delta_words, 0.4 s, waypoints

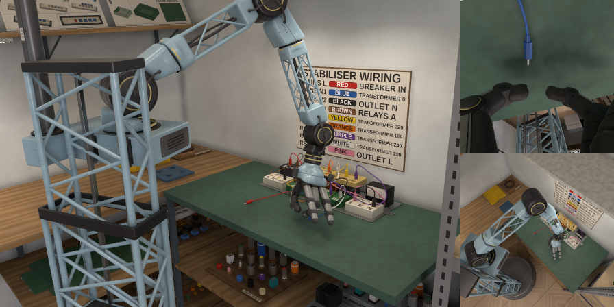R 212 626 1327, -25 94 -22, 38 -11 -92, 25, tips 0 -25 158, 30 125 157, 0 23 160, -30 125 157. Camera 1505, -1 29 96, 100 5 0

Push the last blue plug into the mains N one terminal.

R right 48 down 16 away 31 tipaway 0 open 1t500500500i500500500m500501500r500500500
